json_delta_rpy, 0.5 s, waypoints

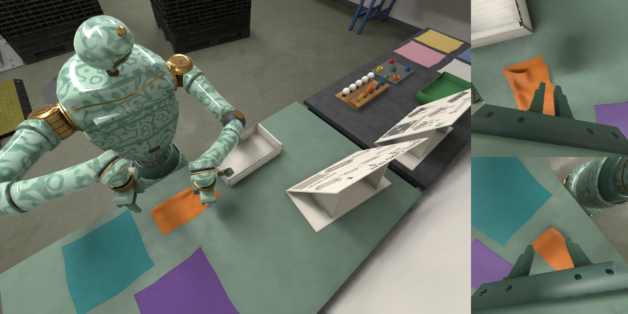R 442 -146 138, 0 0 -100, -84 54 0, 61. L 550 57 72, -4 0 -100, 90 -43 -3, 18. Base. Camera 871 -67 818, -45 35 -82, 61 79 0

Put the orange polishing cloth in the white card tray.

{"right": {"position": {"x": -9.0, "y": 14.5, "z": -4.0}, "rotation": {"roll": 0.7, "pitch": -0.9, "yaw": -11.6}, "grip": 0.53}, "left": {"position": {"x": 7.9, "y": -6.1, "z": 6.0}, "rotation": {"roll": -0.8, "pitch": 0.8, "yaw": -12.5}, "grip": 0.21}, "base": {"forward": 0.1, "left": -0.5, "turn_left": 0.0}}
